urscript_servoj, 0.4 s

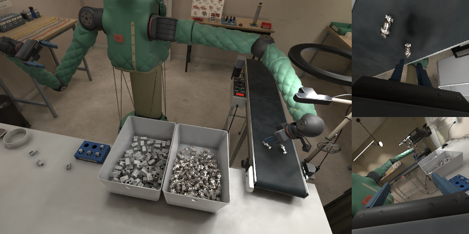R joints 19 32 9 133 -62 79 -7, 527 -211 391, -1 100 -7, 92 -2 -39, 110. L joints 113 86 -124 73 -72 103 26, 542 877 148, -33 -32 -89, 65 -76 3, 32. Torso joints 630. Base. Camera 1195 531 822, -70 -13 -70, -22 97 5
servoj([0.3336, 0.5505, 0.1634, 2.3170, -1.0811, 1.3787, -0.1153]) # right
rq_move(0) # right
servoj([1.9738, 1.5086, -2.1678, 1.2709, -1.2591, 1.8004, 0.4562]) # left
rq_move(180) # left
set_torso([0.630])
set_base([0.000, 0.000, 0.0000])

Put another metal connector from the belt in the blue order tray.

servoj([0.3328, 0.5508, 0.1652, 2.3189, -1.0798, 1.3787, -0.1149]) # right
servoj([1.9145, 1.4475, -2.1863, 1.1501, -1.2241, 1.8138, 0.3820]) # left
set_base([0.000, 0.000, -0.0006])
